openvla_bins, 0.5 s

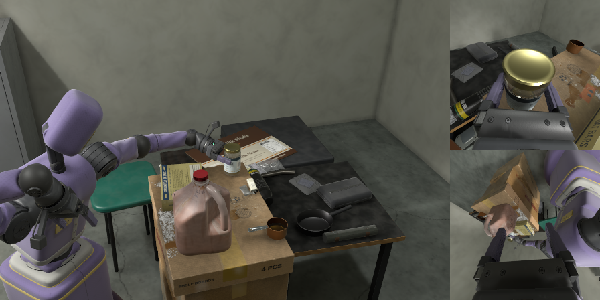R -338 165 1076, 22 59 77, -97 9 21, 68. L 27 26 1734, 87 41 -26, -45 47 -76, 63. Camera 1622, 1 -84 -53

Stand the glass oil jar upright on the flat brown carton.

128 128 128 128 128 128 255 129 131 130 128 128 128 199
